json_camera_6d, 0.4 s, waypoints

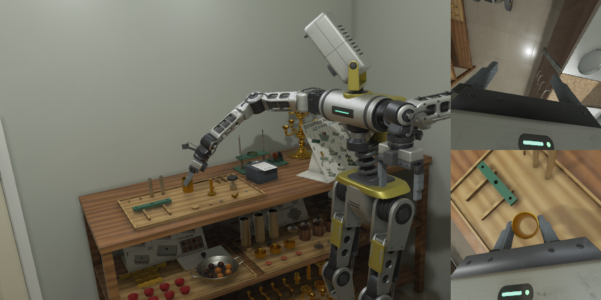R -171 138 1982, -48 83 29, 9 -28 95, 49. L 470 105 1197, 9 96 28, 43 22 -88, 110. Base. Camera 774, -9 -96 -28
{"right": {"position": [-0.171, 0.138, 1.982], "rotation": [-0.872, -0.485, -0.064, 0.088, -0.283, 0.955], "gripper": 0.049}, "left": {"position": [0.470, 0.105, 1.197], "rotation": [0.900, -0.195, 0.390, 0.427, 0.217, -0.878], "gripper": 0.110}, "base": [0.000, 0.000, 0.000]}

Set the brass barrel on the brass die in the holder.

{"right": {"position": [-0.064, 0.033, 2.015], "rotation": [-0.772, -0.589, 0.240, 0.475, -0.283, 0.833], "gripper": 0.038}, "left": {"position": [0.470, 0.105, 1.197], "rotation": [0.900, -0.195, 0.390, 0.427, 0.217, -0.878], "gripper": 0.110}, "base": [0.000, 0.000, 0.000]}
